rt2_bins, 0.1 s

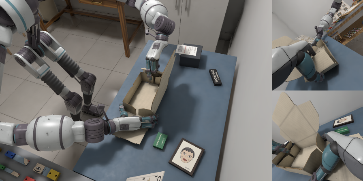R 698 -220 29, -4 88 -46, 100 2 -6, 119, tips 21 -34 141, 30 149 140, 5 146 145. L 693 -4 77, 12 -34 -93, 1 94 -34, 49, tips 21 -10 153, 21 -105 155, 8 -54 93. Base. Camera 973 -712 881, -31 55 -78, 91 40 -8

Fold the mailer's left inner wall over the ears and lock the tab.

0 128 128 128 128 128 128 0 128 128 128 128 128 128 128 128 128 128 132 137 125 128 128 165 128 129 128 128 129 128 128 128 128 128 128 128
